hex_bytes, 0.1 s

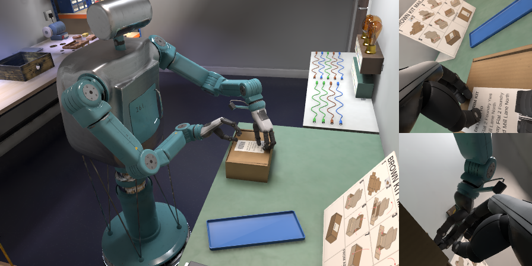R 90 706 1105, 82 40 -41, 43 -90 -3, 16, tips 15 31 124, 21 62 125, 4 62 125. L 187 729 1063, 1 100 -2, -45 2 89, 23, tips 19 -29 123, 21 -66 124, 4 -68 124. Base. Camera 1582, -4 52 85, 100 8 0

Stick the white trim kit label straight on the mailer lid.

7F37FC80080B7F77FCD5C8008008008008008008008008008027FF7F4800800800A937FF7F48037FE80E801800800800800800800
